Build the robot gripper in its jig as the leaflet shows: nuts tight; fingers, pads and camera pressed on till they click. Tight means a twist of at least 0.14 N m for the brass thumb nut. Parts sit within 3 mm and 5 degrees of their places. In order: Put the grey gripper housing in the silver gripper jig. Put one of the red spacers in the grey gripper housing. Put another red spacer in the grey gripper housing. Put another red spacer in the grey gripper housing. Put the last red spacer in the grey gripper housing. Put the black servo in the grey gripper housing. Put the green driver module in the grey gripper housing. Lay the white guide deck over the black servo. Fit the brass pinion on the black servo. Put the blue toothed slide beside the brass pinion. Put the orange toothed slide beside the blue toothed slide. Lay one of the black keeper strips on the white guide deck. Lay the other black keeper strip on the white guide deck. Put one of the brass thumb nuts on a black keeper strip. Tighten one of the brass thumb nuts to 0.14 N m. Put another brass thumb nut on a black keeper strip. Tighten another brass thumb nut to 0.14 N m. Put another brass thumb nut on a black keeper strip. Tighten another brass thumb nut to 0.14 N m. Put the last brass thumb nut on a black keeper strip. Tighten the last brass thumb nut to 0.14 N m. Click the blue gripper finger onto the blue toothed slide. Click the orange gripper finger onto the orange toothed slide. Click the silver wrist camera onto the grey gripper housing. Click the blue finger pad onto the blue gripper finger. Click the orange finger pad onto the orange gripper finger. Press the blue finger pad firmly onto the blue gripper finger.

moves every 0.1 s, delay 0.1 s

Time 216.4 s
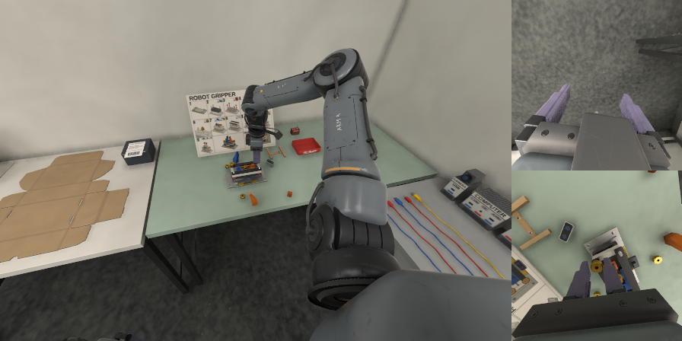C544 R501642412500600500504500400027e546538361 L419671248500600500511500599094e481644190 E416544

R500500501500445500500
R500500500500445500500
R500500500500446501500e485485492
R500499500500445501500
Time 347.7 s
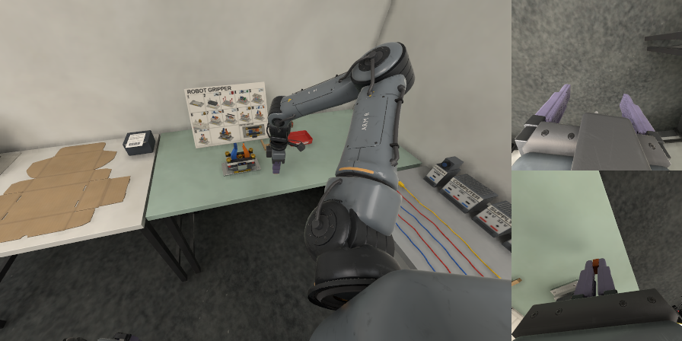C544 R519645405500600500508500400011e563533359 L418670252500600500510500599094e481643194 E416544

R468472520500453500500e466486502
R468473521500454500500e463486500
R468473521500454500500e462487498
R468472521500453500500e460488496
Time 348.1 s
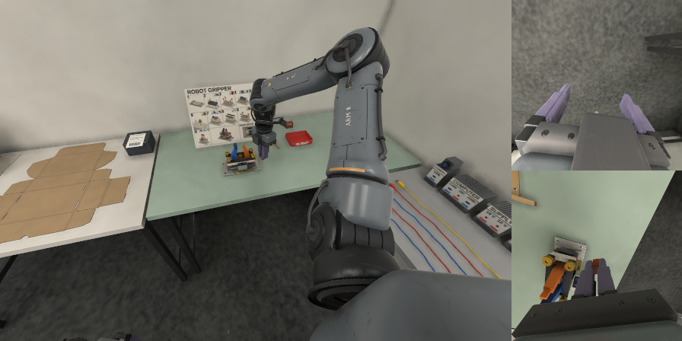C544 R505633412500600500572500430011e548529358 L419671250500600500510500599094e482644192 E416544

R468472521500453500500e459489494
R470477519500456501500e460493494
R473484518500460501500
R480495513501470500500
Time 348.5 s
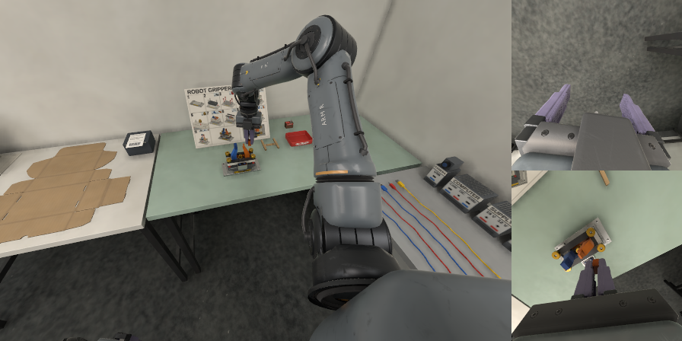C544 R491621421500600499600500494011e530524356 L419671250500600500510500599094e482644192 E416544

R490507506501485500500
R498511502500495501500
hold
R500501501
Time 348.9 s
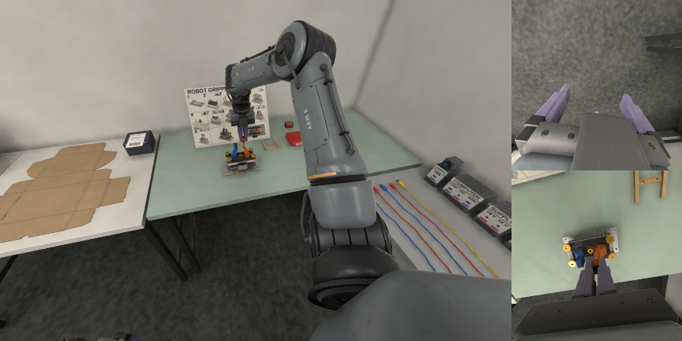C544 R485621426500600500597500524011e522525358 L418670252500600500510500599094e482643194 E416544

hold
hold
hold
hold
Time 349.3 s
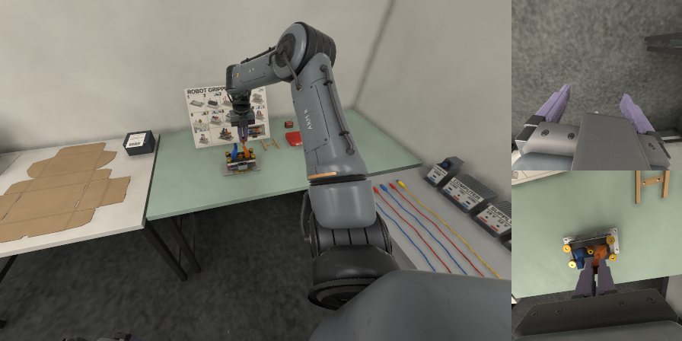C544 R485622426500600500597500524011e522525358 L418670252500600500510500599094e482643194 E416544

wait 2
R501501500
R502503500
R501504500
hold
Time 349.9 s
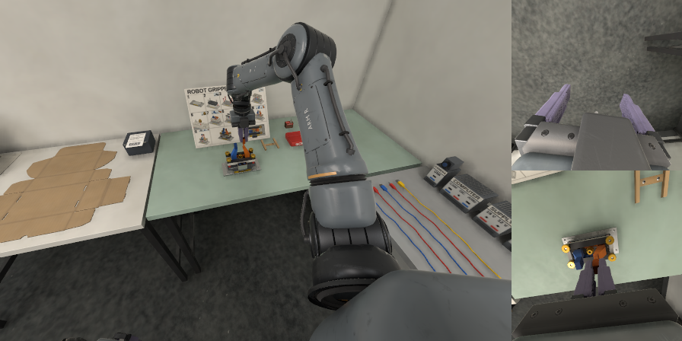C544 R486623426500600500597500523012e522526359 L418670252500600500510500599094e481643194 E416544

R500501500
R500502500
R500504500
R500505500
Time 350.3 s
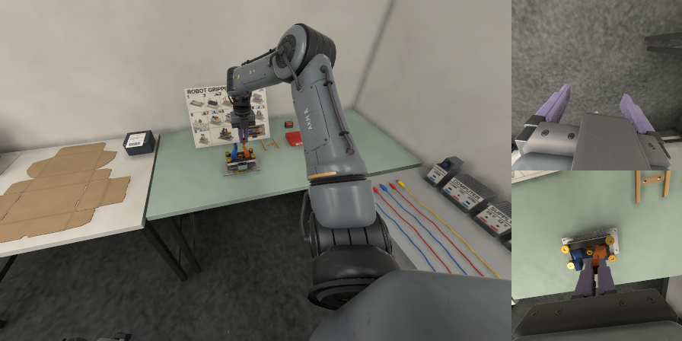C544 R485624426500600500597500523012e522526359 L418670252500600500510500599094e481643194 E416544

R500505500
R500505500
R500505500
R500505500
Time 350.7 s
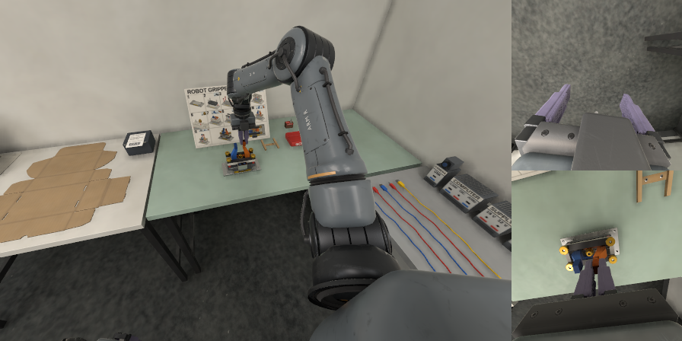C544 R485626427500600500597500523012e522527360 L418670252500600500510500599094e481643194 E416544

R500505500
R500504500
R500503500
hold
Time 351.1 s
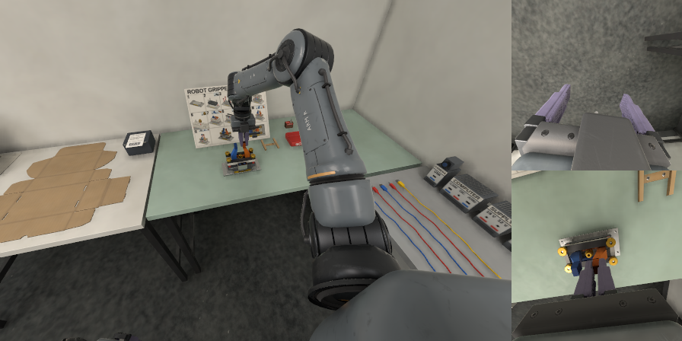C544 R486628426500600500597500523012e522528360 L418670252500600500510500599094e481643194 E416544

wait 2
R500502500
R500504499
R501506498
R501507498
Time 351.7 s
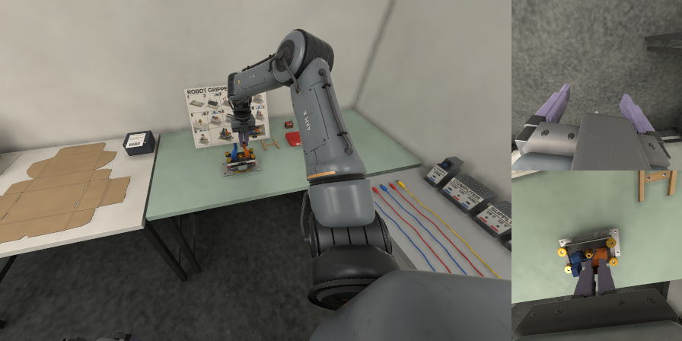C543 R485628426500600500597500523012e522528360 L418670252500600500510500599094e482643194 E416544

R501507498
hold
R501504499
R500501500
R500499500
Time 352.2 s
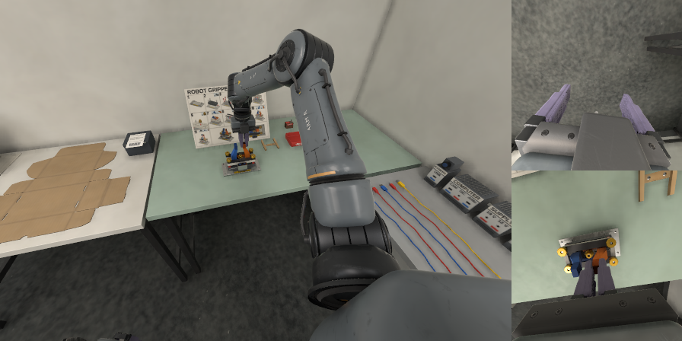C543 R486628426500600500597500523012e523528360 L418670252500600500510500599094e482643194 E416544

R500498500
R500497500
hold
R500498501
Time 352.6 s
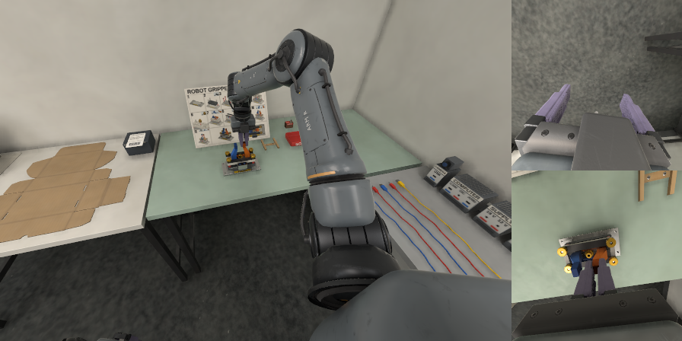C544 R486628426500600500597500523012e522528360 L418670252500600500510500599094e481643194 E416544

hold
hold
R500500501
hold
R500499500
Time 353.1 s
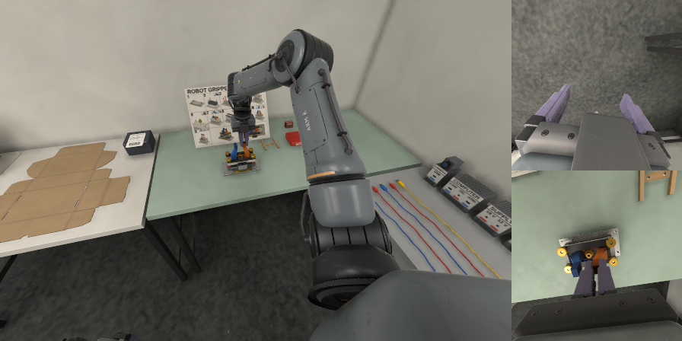C544 R486628427500600500597500523012e522528361 L418670252500600500510500599094e481643194 E416544

hold
R500500500
hold
hold
hold
R500500500500500500510
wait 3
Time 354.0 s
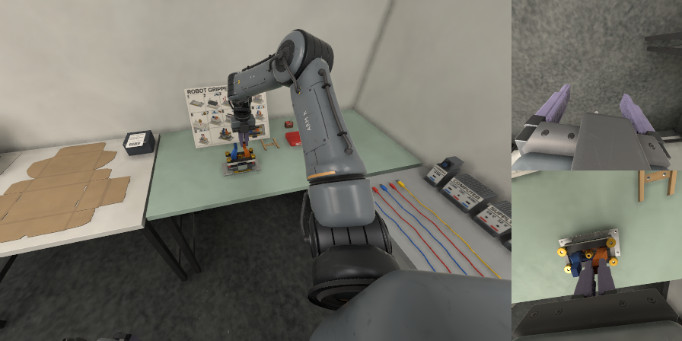C544 R486628426500600500597500523014e522528360 L418670252500600500510500599094e481643194 E416544

hold
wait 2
R500494500
R499486500
R494486499
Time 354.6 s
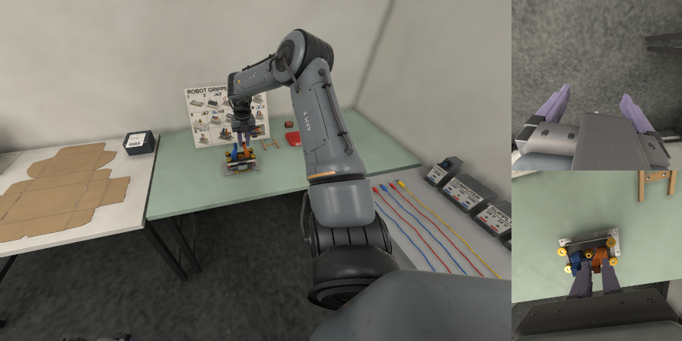C544 R486627426500600500597500523022e522528360 L418670252500600500510500599094e481643194 E416544

R487492497
R483497495
R483500495
R486504496
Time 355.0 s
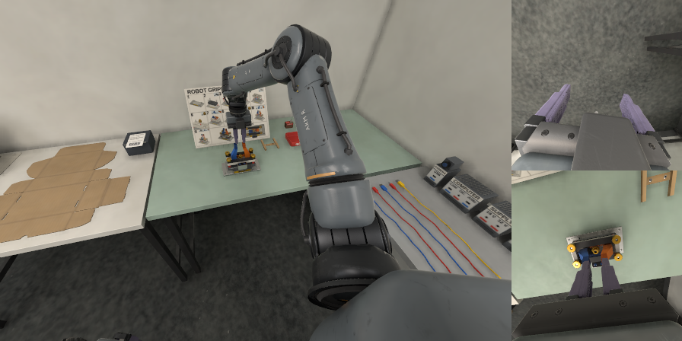C544 R481623425500600500597500523022e520526359 L418670252500600500510500599094e481643194 E416544

R492509498
R497511500
R499511500
R500508500
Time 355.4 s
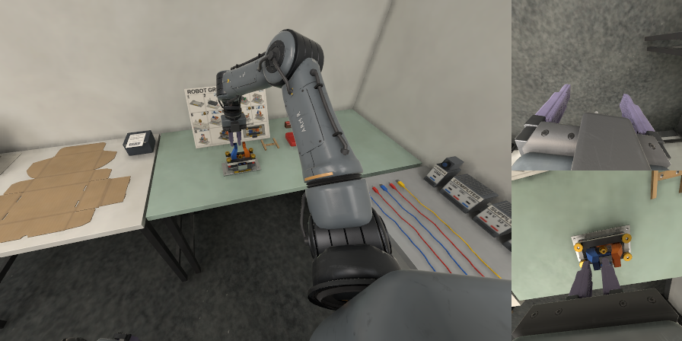C544 R477626424500600500597500523022e517528359 L418670252500600500510500599094e481643194 E416544

hold
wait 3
R500500500500500500479
hold
hold
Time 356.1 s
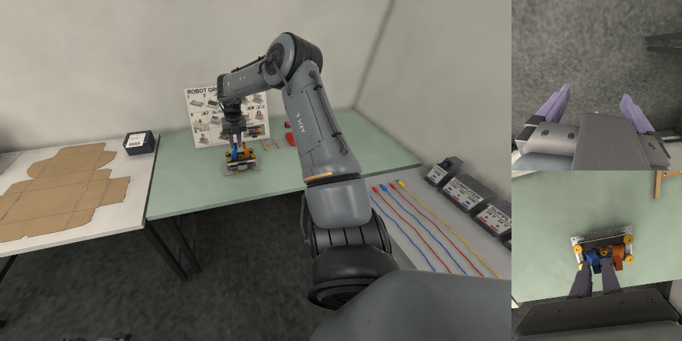C544 R476628424500600500597500523022e517529360 L418670252500600500510500599094e481643194 E416544

hold
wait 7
R500501500
R500503499
R501504499
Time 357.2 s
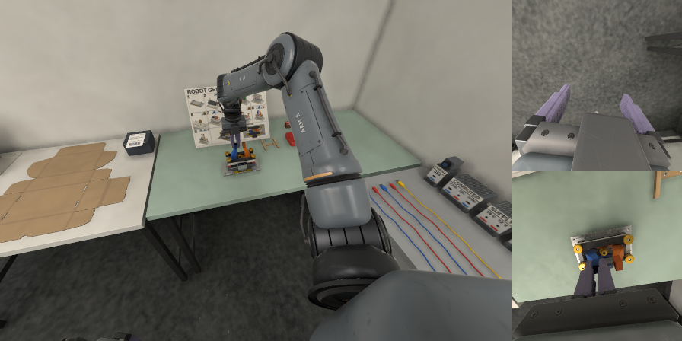C544 R476628424500600500597500523012e517529360 L418670252500600500510500599094e481643194 E416544

hold
R500503499
R500501500
R500499500
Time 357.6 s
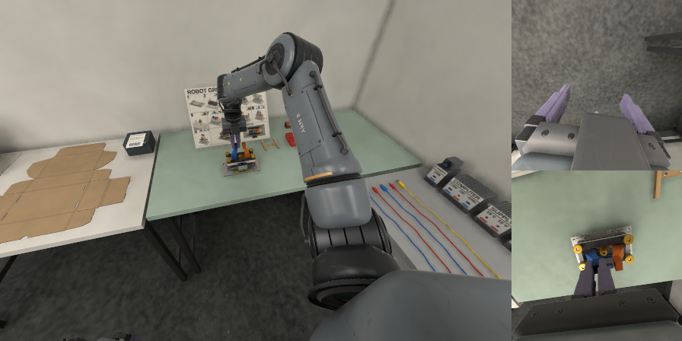C544 R477629422500600500597500524012e518530358 L419671250500600500510500599094e482644192 E416544

R500497500
hold
hold
hold
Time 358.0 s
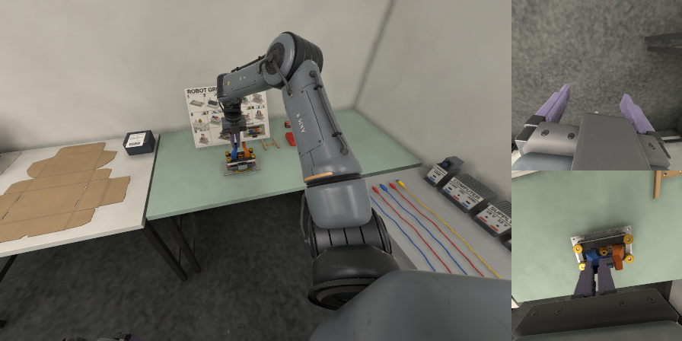C544 R477628424500600500597500523012e517529360 L419670252500600500510500599094e481643194 E416544

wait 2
R500500501
hold
R500499500
hold
R500500500
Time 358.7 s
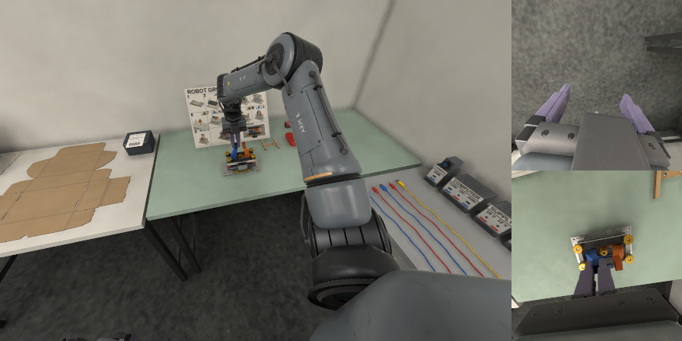C544 R476628424500600500597500523012e517529360 L418670252500600500510500599094e481643194 E416544

hold
hold
hold
R500500500500500500519
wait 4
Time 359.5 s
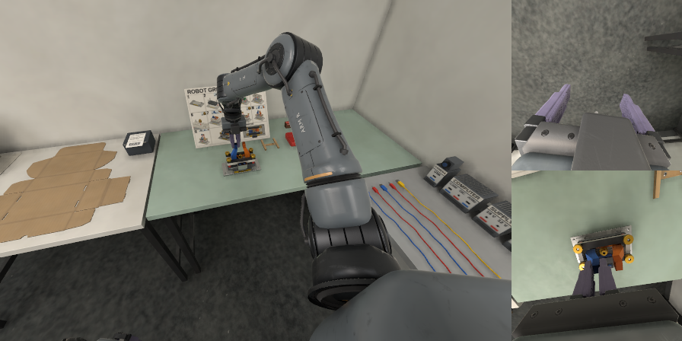C544 R476628424500600500597500523021e517529360 L418670252500600500510500599094e481643194 E416544

hold
hold
R501490500
R502475499
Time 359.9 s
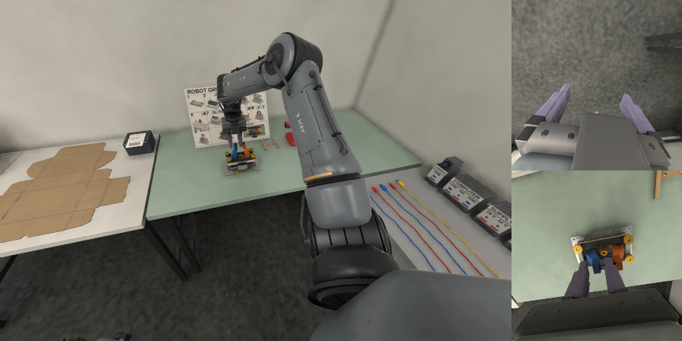C544 R477628424500600500597500523031e517529360 L418670252500600500510500599094e481643194 E416544

R505464497
R510460495
R511469494
R510483495
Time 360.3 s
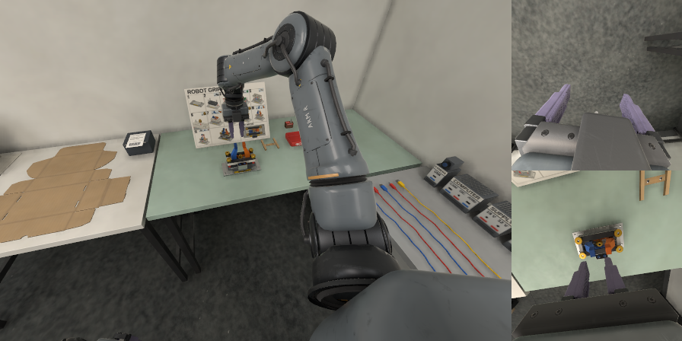C544 R480612423499600500597500523031e520522355 L418670252500600500510500599094e482643194 E416544

R506493497
hold
R500500500
hold
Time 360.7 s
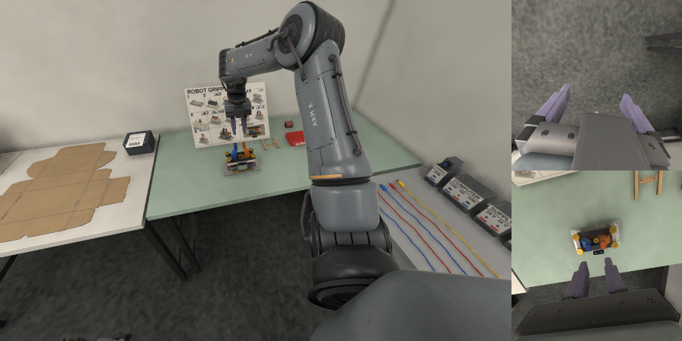C544 R482609422500600500597500523031e522518353 L418670252500600500510500599094e481643194 E416544

hold
hold
hold
hold
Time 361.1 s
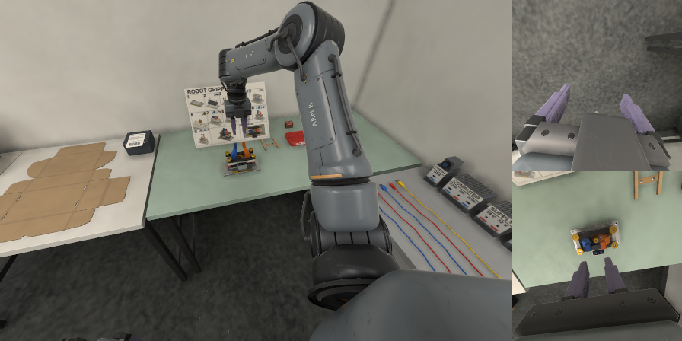C544 R482609422500600500597500523031e522518353 L418670252500600500510500599094e481643194 E416544

hold
hold
hold
hold
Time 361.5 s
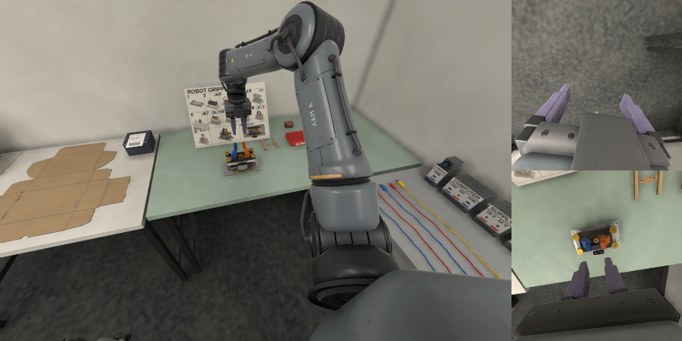C544 R482609422500600500597500523031e522518353 L418670252500600500510500599094e481643194 E416544

done
